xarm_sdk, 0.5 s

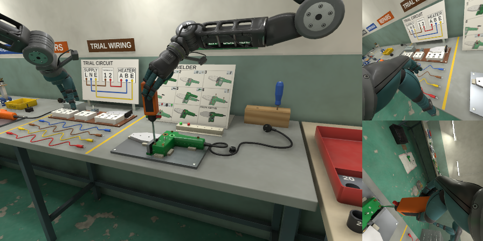R 113 23 234, 21 54 -81, -91 41 4, 36, tips 11 19 124, 24 68 124, 8 71 125, -10 43 56. L 222 300 195, 5 -14 -99, -97 -25 -1, 96, tips 15 12 123, 21 -106 124, 4 -106 125, -13 -107 122. Base. Camera -571 6 399, 93 -10 -36, -13 -99 -4
right.set_servo_cartesian([113.3, 23.1, 234.0, 176.8, 35.5, -116.2])
right.set_gripper_position(316)
right.move_thumb(10.5, 19.0, 124.3)
right.move_index(24.4, 68.5, 124.4)
right.move_middle(7.7, 71.0, 124.6)
right.move_ring(-10.0, 43.3, 55.8)
left.set_servo_cartesian([222.4, 300.2, 194.6, -179.4, -8.7, -75.8])
left.set_gripper_position(850)
left.move_thumb(15.0, 12.0, 123.1)
left.move_index(21.1, -105.6, 124.2)
left.move_middle(4.0, -106.2, 125.3)
left.move_ring(-12.6, -106.9, 121.5)
base.move(0.0, 0.0, 0.0)

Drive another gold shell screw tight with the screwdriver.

right.set_servo_cartesian([116.5, 22.6, 237.1, 177.6, 35.4, -107.8])
right.set_gripper_position(185)
right.move_thumb(21.6, 55.9, 112.0)
right.move_index(21.4, 54.8, 120.8)
right.move_middle(6.0, 53.8, 118.4)
right.move_ring(-10.1, 43.4, 56.1)
left.set_servo_cartesian([222.7, 300.2, 194.6, -179.4, -8.7, -75.8])
